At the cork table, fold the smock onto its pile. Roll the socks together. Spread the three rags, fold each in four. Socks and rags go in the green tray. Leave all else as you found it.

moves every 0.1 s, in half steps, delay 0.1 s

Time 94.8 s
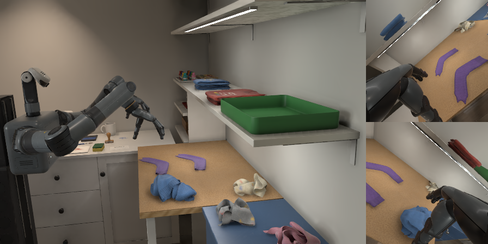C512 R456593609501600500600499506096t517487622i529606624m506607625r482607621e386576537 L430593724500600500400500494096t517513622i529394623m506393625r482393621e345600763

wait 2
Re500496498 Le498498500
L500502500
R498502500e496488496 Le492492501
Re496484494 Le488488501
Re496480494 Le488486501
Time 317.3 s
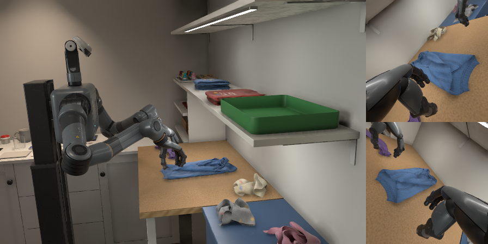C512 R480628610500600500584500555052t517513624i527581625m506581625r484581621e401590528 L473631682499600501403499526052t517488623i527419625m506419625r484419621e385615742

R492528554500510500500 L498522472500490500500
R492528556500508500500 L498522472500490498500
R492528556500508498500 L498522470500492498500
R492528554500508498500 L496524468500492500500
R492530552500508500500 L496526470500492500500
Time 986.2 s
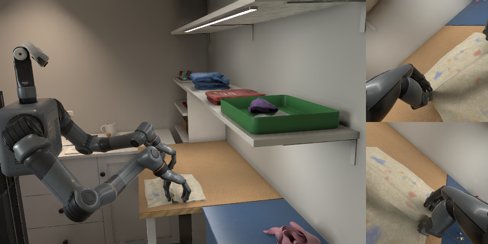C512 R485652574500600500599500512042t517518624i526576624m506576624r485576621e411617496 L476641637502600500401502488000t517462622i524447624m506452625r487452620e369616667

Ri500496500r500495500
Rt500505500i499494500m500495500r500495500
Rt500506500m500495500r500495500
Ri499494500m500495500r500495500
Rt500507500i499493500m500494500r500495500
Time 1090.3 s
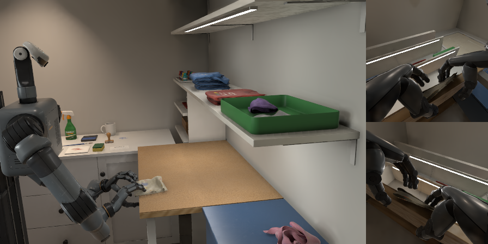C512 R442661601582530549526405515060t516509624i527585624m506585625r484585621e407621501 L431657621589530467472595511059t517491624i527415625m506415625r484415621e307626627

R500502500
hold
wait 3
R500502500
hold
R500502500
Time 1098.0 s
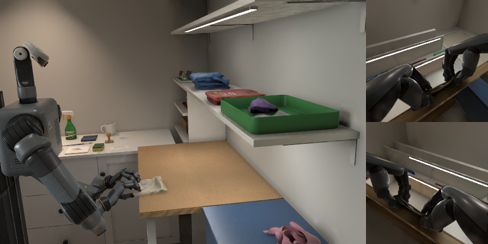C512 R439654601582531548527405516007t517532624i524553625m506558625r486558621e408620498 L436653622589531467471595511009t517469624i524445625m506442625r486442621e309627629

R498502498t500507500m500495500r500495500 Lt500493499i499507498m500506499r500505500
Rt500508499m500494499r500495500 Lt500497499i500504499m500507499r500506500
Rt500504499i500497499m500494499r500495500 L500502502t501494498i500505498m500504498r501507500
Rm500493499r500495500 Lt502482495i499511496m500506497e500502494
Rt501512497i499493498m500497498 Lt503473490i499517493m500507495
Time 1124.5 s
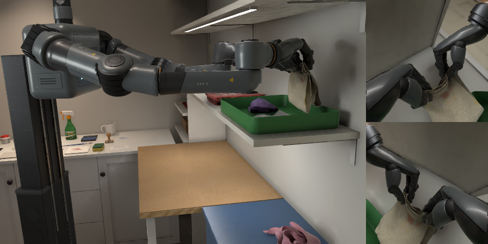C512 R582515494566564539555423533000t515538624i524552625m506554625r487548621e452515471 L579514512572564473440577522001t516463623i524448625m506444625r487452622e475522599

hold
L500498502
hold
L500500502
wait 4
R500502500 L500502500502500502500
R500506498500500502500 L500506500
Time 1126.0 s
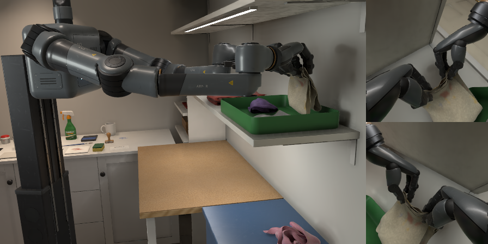C512 R581519493565566538557425533000t515538624i524552625m506554625r487548621e452515471 L579518512570566474438575523001t516463623i524448625m506444625r487452622e475522599

R496522498496500506500 L494524498504498506500
R494522498496500506500 L494522500504500506500
R492522497496500506500 L492522499503500508500
R490520499496500506500 L490522499503500508500
R486520499495500508500 L486520499503500508500
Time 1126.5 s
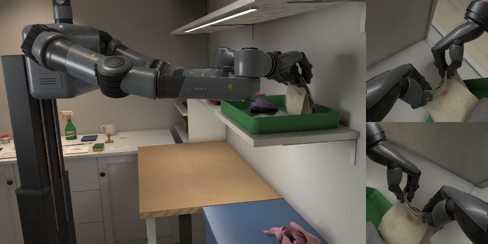C512 R580526493561571536561429536000t515538624i524552625m506554625r487548621e451516470 L578525512566572476433570525001t516463623i524448625m506445625r487452622e474524598

R484520497495500508500 L484518499503500508500
R484518497495500508500 L484518499504500506500
R484518497495500508500 L484518499504500506500
R484516497495500508500 L484518499503500508500
R484518499495500508500 L484516499501500510500
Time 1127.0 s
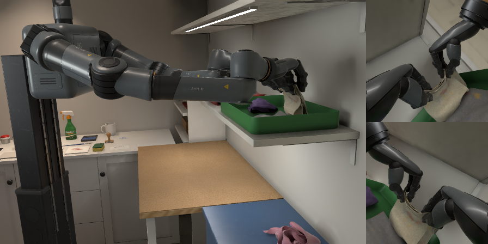C512 R576531492556576533566435539000t515538624i524552625m506554625r487548621e448516465 L573531511561576478428564527001t516464623i524448625m506445625r487452622e473526599

R484518497495500508500 L484516499503500508500
R482516499495500508500 L484516499503500508500e502500506
R482516497495500508500 L484518499503500510500
R482518497493500508500e491500487 L484516501503500510500
R482516497493500510500 L482516499503500508500
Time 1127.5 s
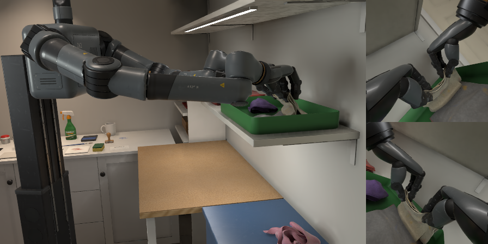C512 R571536492550581530570442541000t515538624i524552625m506554625r487548621e445515461 L569536511554582480423557529001t516464623i524448625m506445625r487452622e473527600

R482516499495500510500 L482516501505500508500
R482514499495498508500 L482514501505500510500e504494506
R480514497493498510500 L482514501503500510500e507490509
R480512497493500510500 L482512499503500510500e507490509
R480512497493500510500 L480514499503500510500
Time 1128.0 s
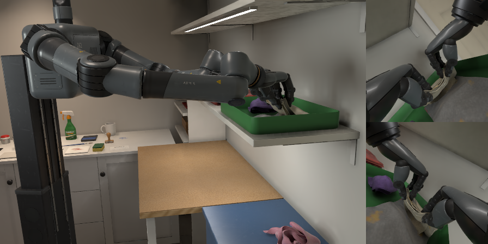C512 R566541492543587525575450544000t514538624i524552625m506554625r487548621e443513457 L564540510546587483419549531001t516464624i524448625m506445625r487452622e473527601

R478514497493500510500 L480512499505498510500
R480512497495500510500 L480512499505500510500
R480510495495500510500 L480510499503500510500
R482508497493500510500 L484508501503500510500
R484506495493500508500 L486506499503500508500
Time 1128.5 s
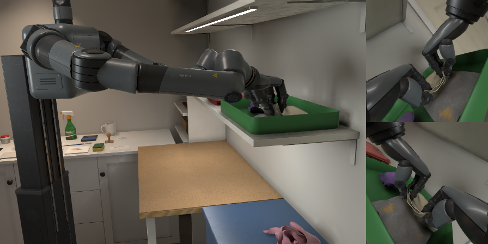C512 R560545491535591521579459546000t514538624i524552625m506554625r487548621e440509453 L558544509538592486414540532001t516464624i524448625m506445625r487452622e473527601

R488506497 L488504499504500506500
R492502495498500504500 L492502501502500504500
L496500502
L500500502
R500500498
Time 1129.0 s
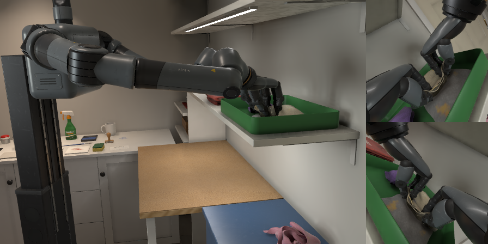C512 R557546491531593518581464547000t514538624i524552625m506554625r487548621e439507452 L555546509533594487412535533001t516464624i524448625m506445625r487452622e473527600

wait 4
R500500500 L500500500
hold
hold
L500498502
R500498500500500500500
Rt505525489i499485494m500493496r500503500 Lt504476490i499515493m500508496r500497500
Rt503508496i500499498m500502498r499510501 Lt502491497i500500499m500500498r499493500
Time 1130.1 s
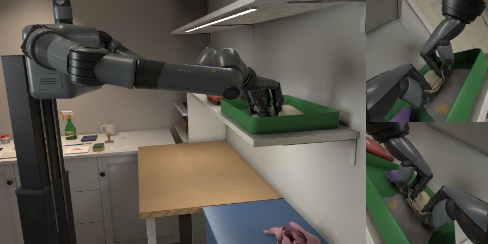C512 R557547491531593518581464547000t514538624i524552625m506554625r487548621e439507452 L555546509533594488412535533001t516464624i524448625m506445625r487452622e472527600

Rt503495499i501510500m500508499r499514500 Lt501504499i501491499m500493499r498483502
Rt503492500i501511499m500509499 Lt501507500i501489500m500492499r499488500
Rt502491501i501510499m500508500r499507499 Lt500508501i501489499m500493500
Ri501505500m500503501 Lt500505501i501495500m500497500r500498498
Rt500498500i500501500 Lt500501500
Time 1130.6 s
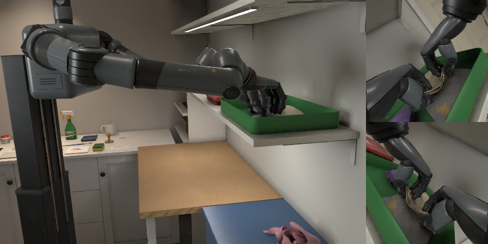C512 R557547491531593518581464547015t517532623i525562625m506563624r486562621e439507452 L555546509533594488412535533015t517469623i525437625m506437624r486438622e473527600

Rm500499500 Li500502500m500501500r500499500
Rt500501500
Ri500499500 Li500501500
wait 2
R498492498t499497500i500502500m500503500r500503500 L500492502t500503500i500497500m500497500r500497500
R498486494500498498500t499496500i500504500m500504500r500504500 L500486504500498498500t500504500i500496500m500496500r500496500e507488511
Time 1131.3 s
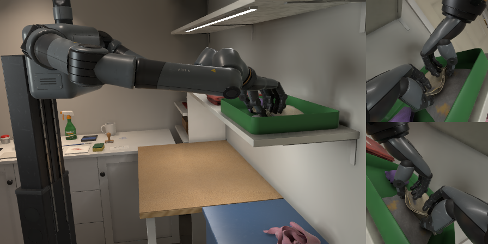C512 R557546491531593518581464547016t517530624i525563625m506563624r486563621e439507452 L555546509533594488412535533016t517470623i525437625m506437624r486437621e473527600

R496478494 L498480506
R492476493500498498500t500498500 L496474506498500498500
R492472493500500496500 L493472508498500496500
R490472493502500496500 L490474505498500496500
R490472495502500496500 L488474505498500496500
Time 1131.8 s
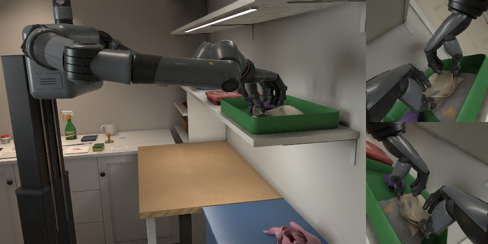C512 R556540489533592519579462547024t517527624i525567625m506567624r486567621e437505450 L554539510536592487413538532024t517473623i525433625m506433624r486433621e474525603

R488474495502500496500 L488474505498500496500
R488476497 L488474505498500496500
R486476495502500496500 L486476505498500496500
R486476495 L485476507
R486478493502500496500 L485476507500500496500
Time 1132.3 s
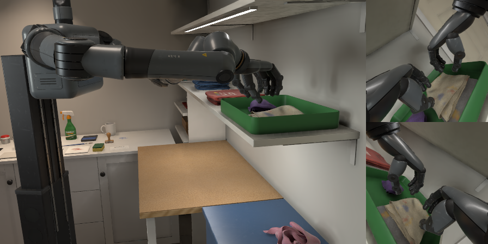C512 R553533488536591521578458547024t517527624i525567625m506567624r486567621e434503447 L550532512539591485415542531024t517473623i525433625m506433624r486433621e474526606

R486478493504500496500 L483478507498498496500
R485478491504502496500 L483480509498498496500
R485478491 L483480511498498496500
R484480493502502496500 L483480511500498496500
R486486495 L485484509500498498500
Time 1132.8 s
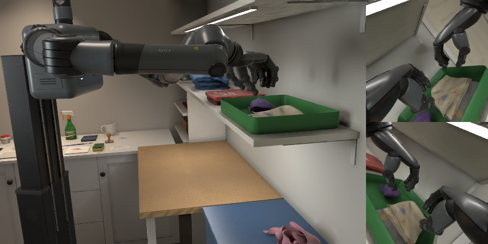C512 R549527485540589523577454545024t517527624i525567625m506567624r486567621e429501443 L546526514543589485416546530024t517473623i525433625m506433624r486433621e474527608

R490490495500502498500 L489488507498498498500
L494494504
hold
hold
hold
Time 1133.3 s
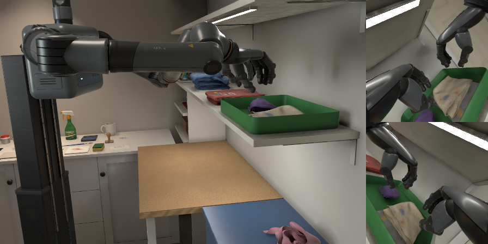C512 R548525485541588522577453544024t517527624i525567625m506567624r486567621e426500442 L544524515545588485416547528024t517473623i525433625m506433624r486433621e474527610

R500498500
L494500502t500506500i501494500m500494500r499494500e504496506
L486500505t500508500i501492500m500492500r499492500
L473498510500500498500
L461500515
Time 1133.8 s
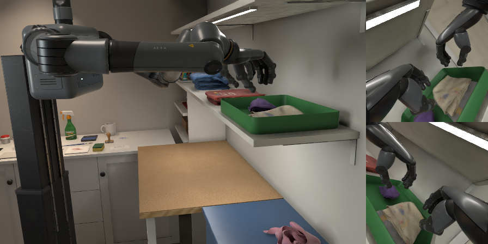C512 R548525485541588523577453544024t517527624i525567625m506567624r486567621e426500442 L542524516545588485417547528035t517479623i526427625m506427624r485427621e474527611

L450502521500502498500
L440502526500502498500
L436504532500502498500
L437506538500504498500e481522545
L441508542500504498500e481520549
